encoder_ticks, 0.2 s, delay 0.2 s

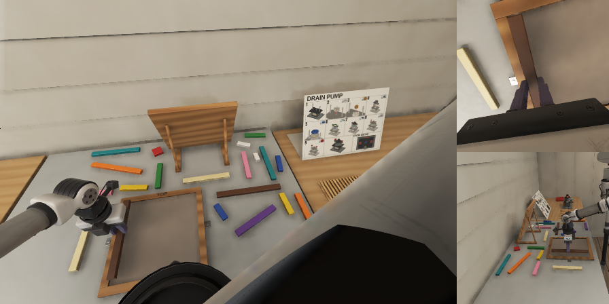R joints -76 105 109 124 88 66 158, 613 124 60, 0 0 -100, -40 -92 0, 21. Torso joints 668. Base. Camera 236 -45 659, 57 -38 -73, -56 -83 0
1183,3246,3294,3463,3045,2793,3851,21,668,0,0,2048

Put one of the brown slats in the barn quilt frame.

1186,3222,3331,3453,3084,2774,3850,12,668,0,0,2048
